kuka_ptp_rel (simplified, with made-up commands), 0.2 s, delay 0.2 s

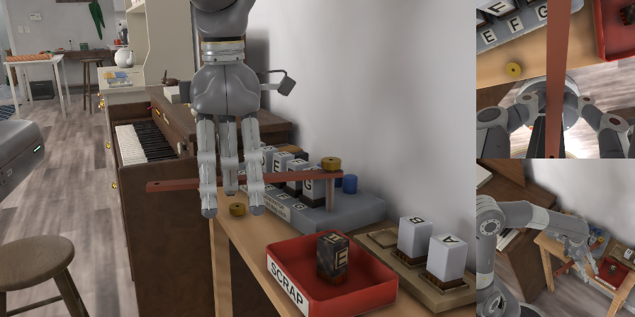R joints -19 18 -31 121 -1 52 60, 495 -68 906, 0 0 -100, -7 -100 0, 18, tips 0 -23 175, 30 114 166, 0 18 177, -30 114 165. Torso joints 692. Camera 436 -642 1130, 12 94 -32, 99 -14 -4

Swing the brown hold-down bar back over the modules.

PTP_REL {A1 -4.38, A2 0.79, A3 -1.20, A4 -1.94, A5 0.06, A6 1.80, A7 13.27}
GRIP(3.1)
SET_ring({ring_x 0.0, ring_y -5.0, ring_z 3.1})
